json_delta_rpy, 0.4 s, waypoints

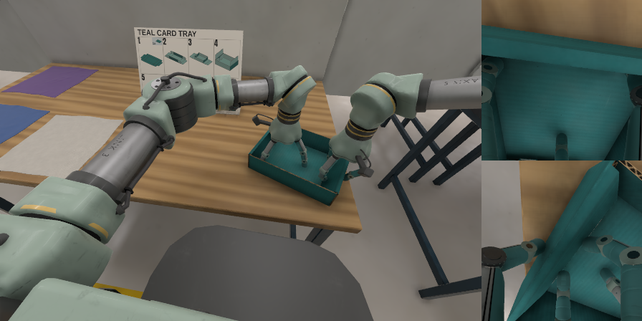R 487 -193 835, 0 0 -100, 37 93 0, 50, tips 0 -31 146, 31 19 146, -26 18 145. L 543 -35 815, 0 0 -100, 96 28 0, 142, tips 0 82 147, 71 -41 147, -71 -41 147. Base. Head 10 48. Camera 101 13 1274, 65 12 -75, 18 -98 0

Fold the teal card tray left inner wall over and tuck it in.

{"right": {"position": {"x": 0.0, "y": -1.4, "z": -2.4}, "rotation": {"roll": 0.0, "pitch": 0.1, "yaw": -0.1}, "grip": 0.08, "thumb": {"thumb_x": 0.0, "thumb_y": 19.2, "thumb_z": -6.7}, "index": {"index_x": -21.5, "index_y": -13.4, "index_z": -8.6}, "middle": {"middle_x": 20.0, "middle_y": -14.2, "middle_z": -8.4}}, "left": {"position": {"x": -0.8, "y": 1.3, "z": -10.6}, "rotation": {"roll": -0.1, "pitch": 0.2, "yaw": 0.5}, "grip": 0.94, "thumb": {"thumb_x": 0.0, "thumb_y": -2.1, "thumb_z": 0.9}, "index": {"index_x": -6.0, "index_y": 3.0, "index_z": 2.0}, "middle": {"middle_x": 4.0, "middle_y": 1.9, "middle_z": 1.1}}, "base": {"forward": 0.0, "left": -0.1, "turn_left": 0.0}}
